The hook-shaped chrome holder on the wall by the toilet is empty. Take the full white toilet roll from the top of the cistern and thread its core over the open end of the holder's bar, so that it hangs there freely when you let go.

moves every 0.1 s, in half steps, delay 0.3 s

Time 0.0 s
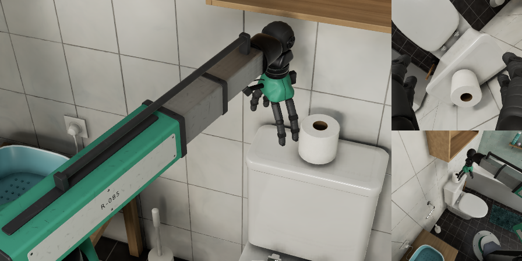C541 R538769565500600500459500591126t518426647i518574647m482574647r482426647e522708545

hold
R502500501503508499500
R504500500505520496500
R507500500508532495500
R511498502513544494500
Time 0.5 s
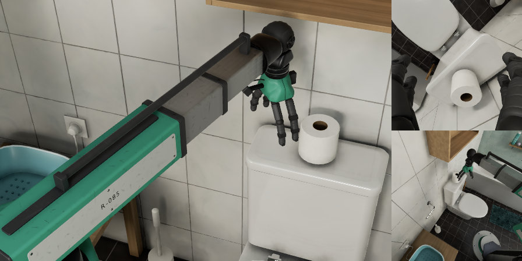C541 R538769565500600501461499592126t518426647i518574647m482574647r482426647e522708545

R512498503516550493500
R511496502516552493500
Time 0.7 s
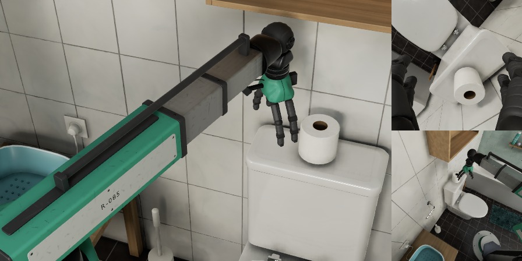C541 R539769565502600502469498595126t518426647i518574647m482574647r482426647e522708544

R511496502516554496500
R512494503520554498500
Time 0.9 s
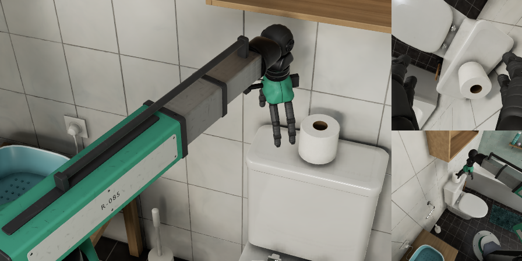C541 R540769565505600507487494599126t518426647i518574647m482574647r482426647e521708542

R512492503520554498500
R511492502522554499500
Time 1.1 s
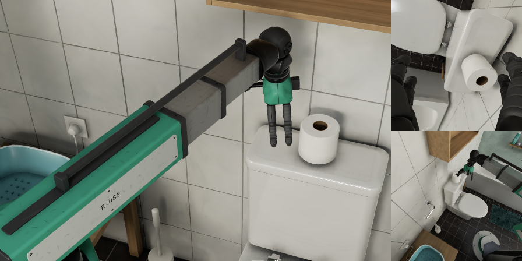C541 R542768566510599513512486598126t518426647i518574647m482574647r482426647e520708538

R512490503523552500500
R513490501522552502500
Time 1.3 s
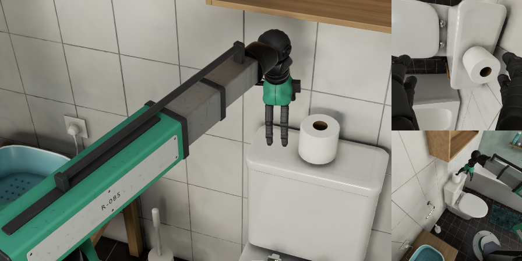C541 R543768566513598517527480594126t518426647i518574647m482574647r482426647e519708537

R513488501524552503500
R512488503526552504500
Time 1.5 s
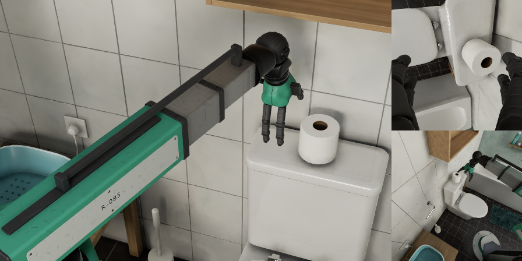C541 R544767566518596522546472584126t518426647i518574647m482574647r482426647e518708534

R511486502526550507500
R512486503526548507500
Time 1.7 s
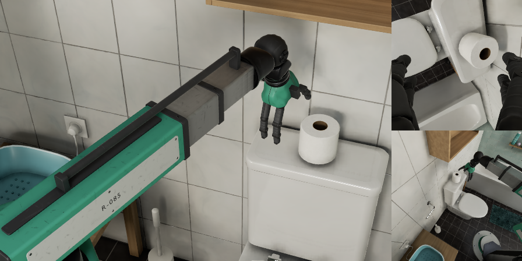C541 R546765567522594526562466571126t518426647i518574647m482574647r482426647e517708532

R512484503528548508500
R512482503530548509500
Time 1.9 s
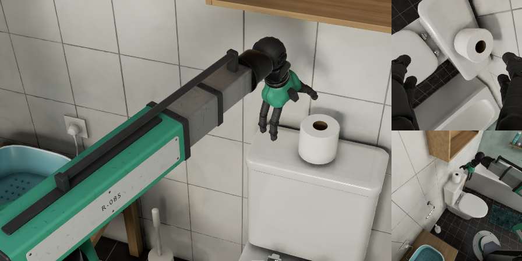C541 R548764567526592531575461553126t518426647i518574647m482574647r482426647e516708530

R511482502532548510500
R511482502531548511500
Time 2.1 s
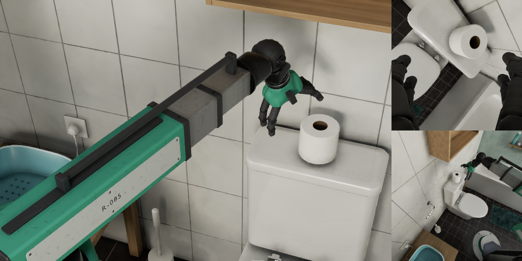C541 R550762568531588536586458528126t518426647i518574647m482574647r482426647e514708526

R512480503532546512500
R514478504534544513500
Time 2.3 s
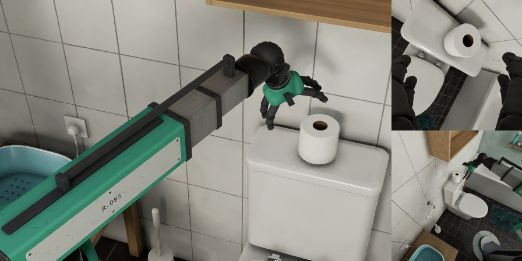C541 R551760568535585541591459507126t518426647i518574647m482574647r482426647e513708524

R512478503534542513500
R512478503536542514500
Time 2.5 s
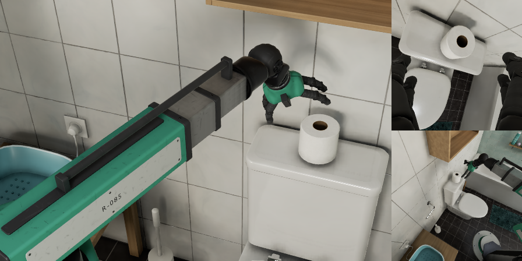C541 R552757568539581544592464485126t518426647i518574647m482574647r482426647e512708522

R512476503536540514500
R511478502535538516500
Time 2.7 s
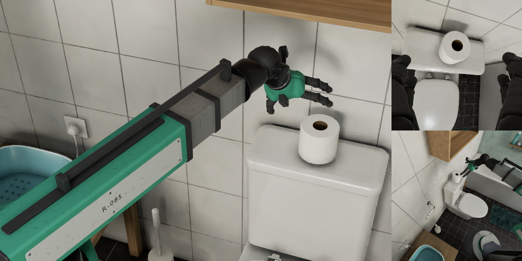C541 R554755569542577548590472466126t518426647i518574647m482574647r482426647e511708520

R509482501530530513500
R508486502523522509500
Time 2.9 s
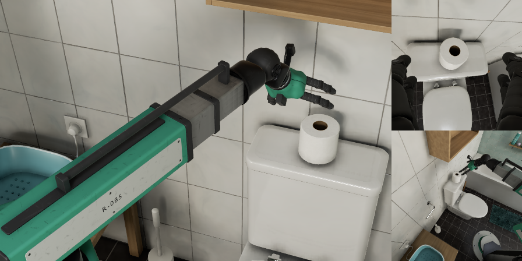C541 R555752569546572552584483449126t518426647i518574647m482574647r482426647e511708519

R504490500513512505500
hold
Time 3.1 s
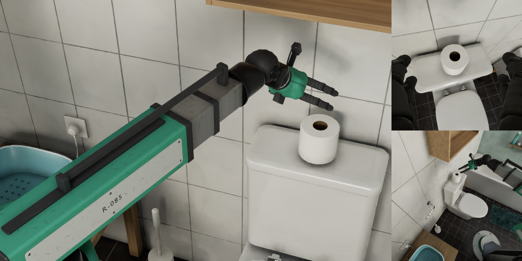C541 R556750569548570554579492439126t518426647i518574647m482574647r482426647e510708518

hold
hold
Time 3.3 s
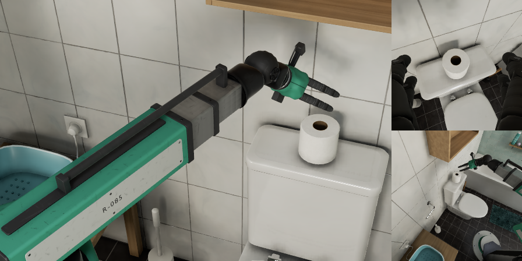C541 R557749570550567555575500433126t518426647i518574647m482574647r482426647e510708517

R500502500
R500508500e499508502
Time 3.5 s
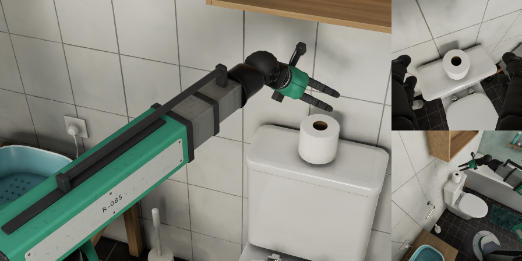C541 R557749569550567555575500433126t518426647i518574647m482574647r482426647e510708517

R500520500e499520502
R502532501e499532502
R500542500e501538503
R500550500e502542504
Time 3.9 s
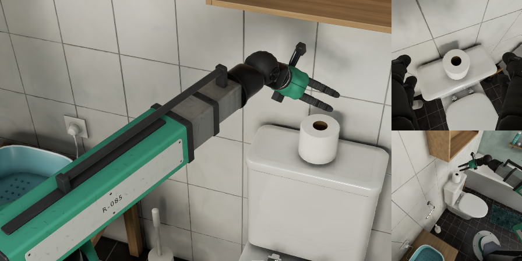C541 R557749569550567555575500433126t518426647i518574647m482574647r482426647e510708517

R500554500e504544505
R500554500e502542504
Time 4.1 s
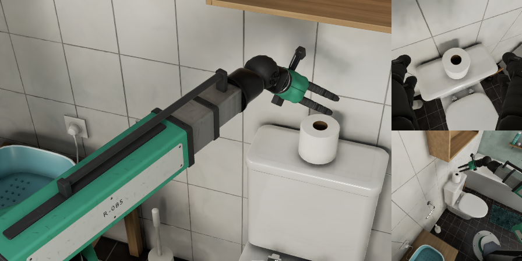C541 R557754570550567555575500433126t518426647i518574647m482574647r482426647e510714517

R500552500e501542503
R500550500e501542503
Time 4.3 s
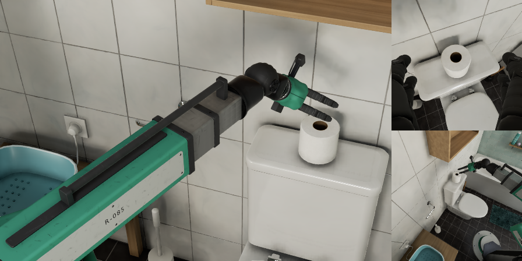C541 R557759569549568555575500433126t518426647i518574647m482574647r482426647e510719517

R500550500e501542503
R500548500e499542502
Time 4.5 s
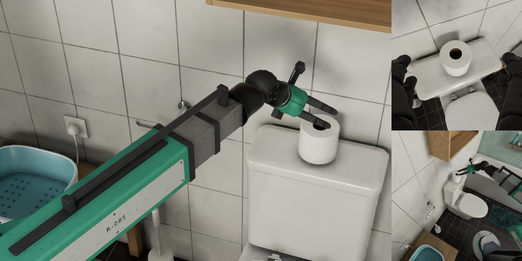C541 R557765569549568554575500433126t518426647i518574647m482574647r482426647e511724517

R500550500e499542502
R500550500e501542503
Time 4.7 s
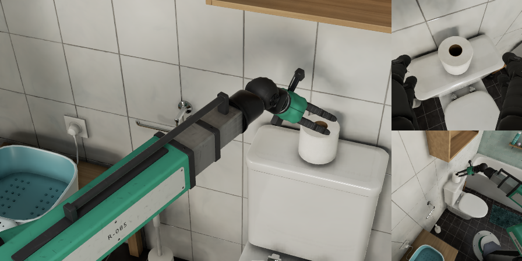C541 R557770569549568554575500433126t518426647i518574647m482574647r482426647e510729517

R500548500e500542500
R500550500e501542503
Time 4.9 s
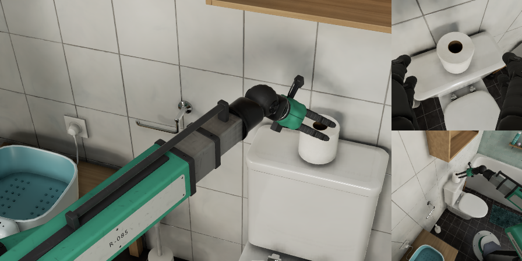C541 R557774569549568554575500433126t518426647i518574647m482574647r482426647e510732517

R500550500e499542502
R500544500e498542499
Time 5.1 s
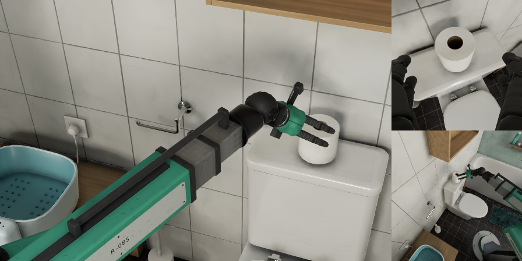C541 R557780569549568554575500433126t518426647i518574647m482574647r482426647e510739517

R500536500e496542495
R500524500e497528498
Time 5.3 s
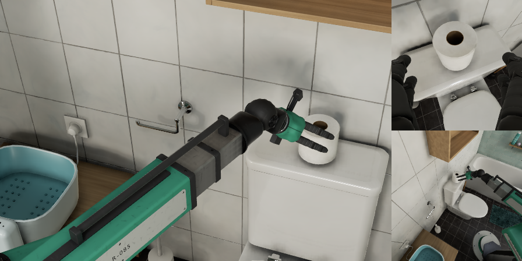C541 R557784569549568554575500433126t518426647i518574647m482574647r482426647e510742517

hold
hold
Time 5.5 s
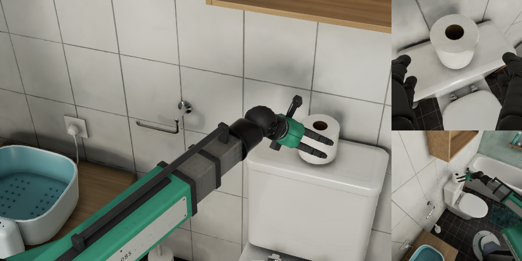C541 R557789570549567555575500433126t518426647i518574647m482574647r482426647e510749517

hold
hold
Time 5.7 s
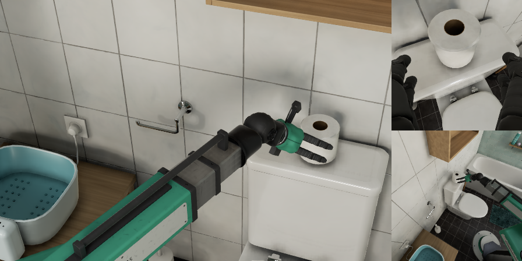C541 R557792570550567555575500433126t518426647i518574647m482574647r482426647e510750517

R508506510498500503500
R519512523495500504500
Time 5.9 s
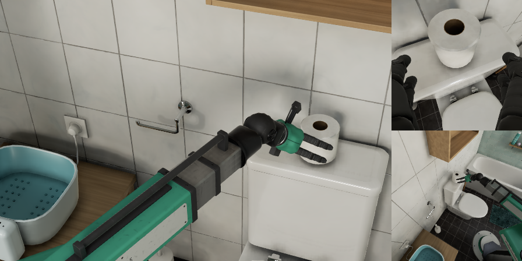C541 R557791570550567555575500433126t518426647i518574647m482574647r482426647e510750517

R528516535491500507500
R534520541489500510500
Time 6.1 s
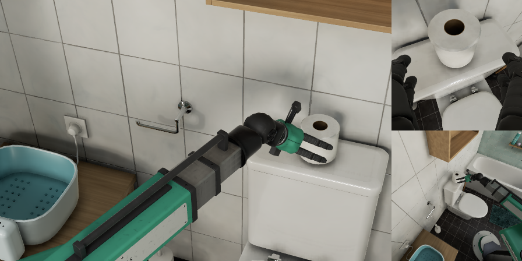C541 R557791570550567555575500433126t518426647i518574647m482574647r482426647e510750517

R537522543488500512500
R537522543488500509500
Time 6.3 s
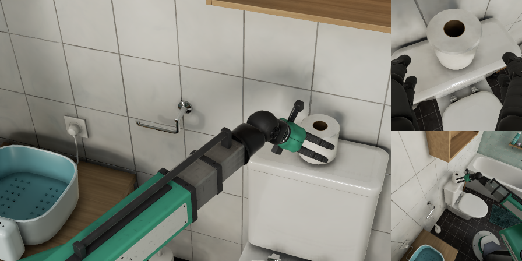C541 R559793572548569554575500433126t518426647i518574647m482574647r482426647e513750520

R531518537489500507500
R525516529490500508500
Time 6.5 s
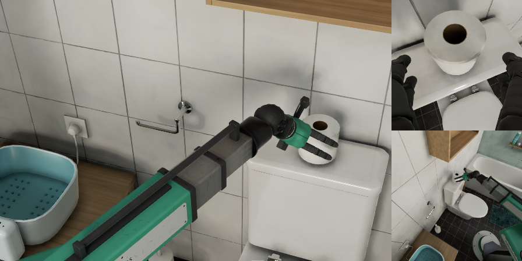C541 R564795578545574550575500433126t518426647i518574647m482574647r482426647e521750530

R519514523493500508500
R515510518494500506500
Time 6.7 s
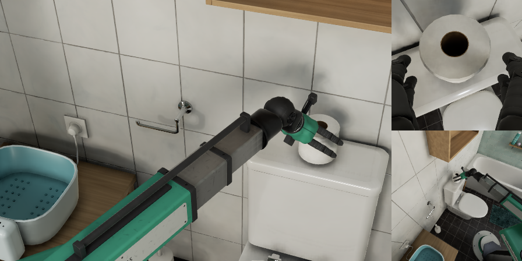C541 R568798582542578547575500433126t518426647i518574647m482574647r482426647e526750536

R508506510
hold
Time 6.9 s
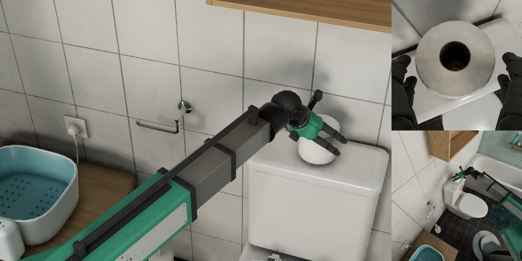C541 R570799585540580544575500433126t518426647i518574647m482574647r482426647e530750540

hold
Rt500504500i500496500m500496500r500504500
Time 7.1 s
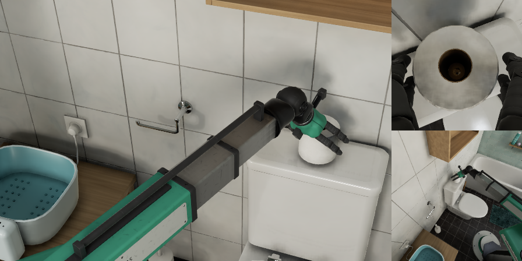C541 R572800587538582543575500433126t518426647i518574647m482574647r482426647e532750542

Rt500505500i500495500m500495500r500505500
hold
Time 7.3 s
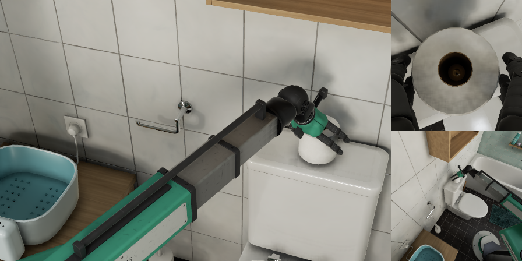C541 R572801587538582543575500433126t518428647i518572647m482572647r482428647e532750542

Rt500504500i500496500m500496500r500504500
Rt500503500i500496500m500496500r500504500
Rt500503500i500496500m500496500r500504500
Rt500503500i500496500m500496500r500504500
Rt500503500i500496500m500496500r500504500
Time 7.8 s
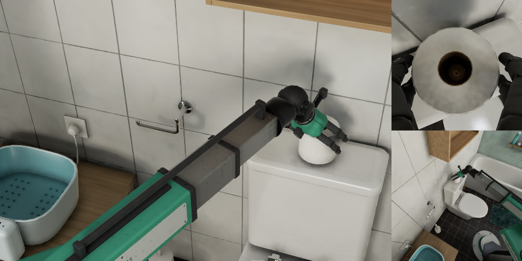C541 R572800587538582543575500433115t518434647i518565647m482565647r482435647e532750542

Rt500503500i500496500m500496500r500504500
Rt500503500i500496500m500496500r500504500
Rt500503500i500496500m500496500r500504500
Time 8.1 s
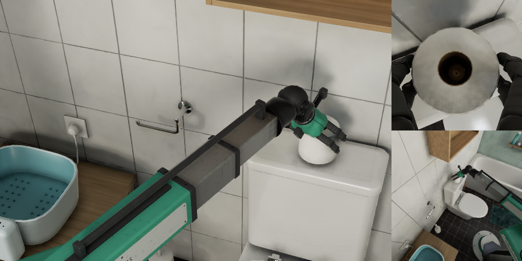C541 R572800587538582543575500433111t518436647i518563647m482563647r482437647e532750542

Rt500503500i500496500m500496500r500504500
Rt500503500i500496500m500496500r500504500
Rt500503500i500496500m500496500r500504500
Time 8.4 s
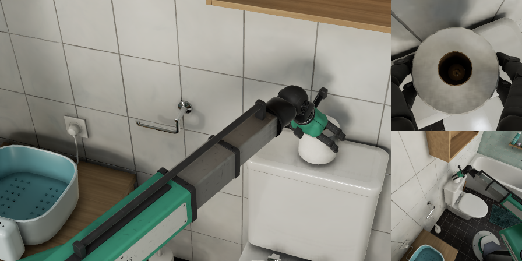C541 R572800587538582543575500433103t518439647i518559647m482559647r482441647e532750542

Rt500503500i500496500m500496500r500499500
Rt500502500r500504500
Rt500506501i500489501m500489501r500512501
